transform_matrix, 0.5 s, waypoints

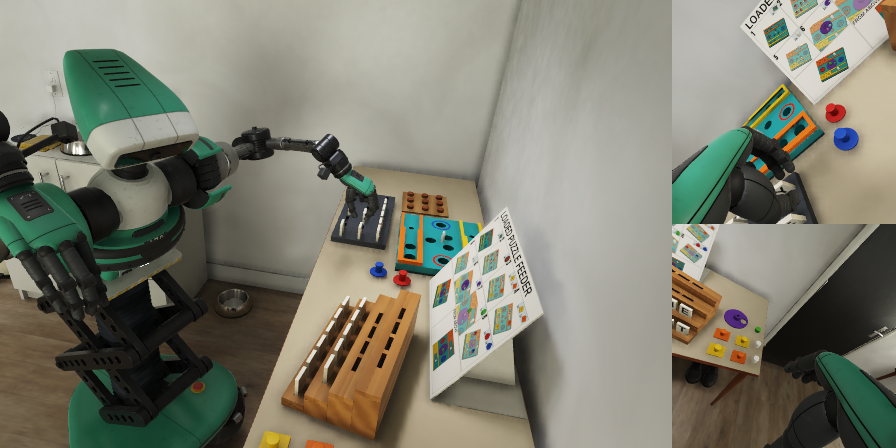R 437 -348 366, 0 0 -100, 100 0 0, 96, tips 15 -12 123, 21 106 124, 4 106 125, -13 107 122, -28 104 102. L 465 468 138, 3 11 -99, -94 -32 -7, 19, tips 15 -30 124, 24 -64 125, 6 -64 125, -10 -40 66, -21 -39 60. Base. Camera 972 -601 755, -42 77 -48, 86 51 7
right matrix: -0.001 1.000 -0.003 0.437 1.000 0.001 0.001 -0.348 0.001 -0.003 -1.000 0.366; gripper: 0.096; thumb: 0.015 -0.012 0.123; index: 0.021 0.106 0.124; middle: 0.004 0.106 0.125; ring: -0.013 0.107 0.122; little: -0.028 0.104 0.102
left matrix: 0.326 -0.945 0.034 0.465 -0.941 -0.320 0.110 0.468 -0.093 -0.068 -0.993 0.138; gripper: 0.019; thumb: 0.015 -0.030 0.124; index: 0.024 -0.064 0.125; middle: 0.006 -0.064 0.125; ring: -0.010 -0.040 0.066; little: -0.021 -0.039 0.060
base: 0.000 0.000 0.000

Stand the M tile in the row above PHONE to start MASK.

right matrix: -0.001 1.000 -0.003 0.438 1.000 0.001 0.000 -0.348 0.000 -0.003 -1.000 0.366
left matrix: 0.345 -0.938 0.036 0.405 -0.934 -0.339 0.114 0.618 -0.095 -0.073 -0.993 0.117
base: 0.000 0.000 0.001
